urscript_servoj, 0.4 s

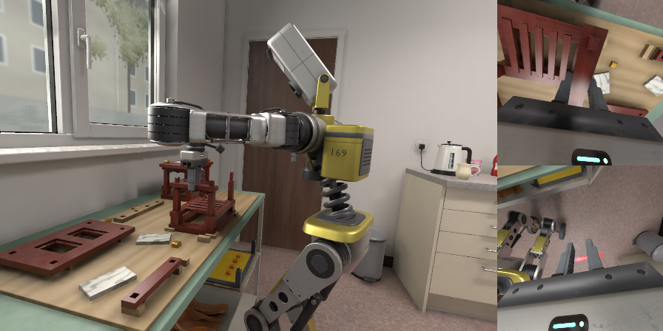R joints 101 88 -83 129 -78 103 18, 300 -340 241, 0 1 -100, 42 -91 -1, 22. L joints 88 74 -85 127 91 -93 78, 341 284 175, 0 0 -100, -42 91 0, 29. Torso joints 379. Base. Camera -289 789 357, 62 -78 -13, -78 -62 5
servoj([1.7583, 1.5273, -1.4562, 2.2567, -1.3657, 1.7929, 0.3168]) # right
rq_move(204) # right
servoj([1.5355, 1.2852, -1.4900, 2.2162, 1.5868, -1.6158, 1.3606]) # left
rq_move(188) # left
set_torso([0.379])
set_base([0.000, 0.000, 0.0000])

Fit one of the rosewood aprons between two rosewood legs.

servoj([1.7582, 1.5258, -1.4564, 2.2560, -1.3660, 1.7933, 0.3175]) # right
servoj([1.5166, 1.2873, -1.4997, 2.2170, 1.5649, -1.5961, 1.3584]) # left
rq_move(211) # left
set_base([0.000, 0.000, 0.0003])
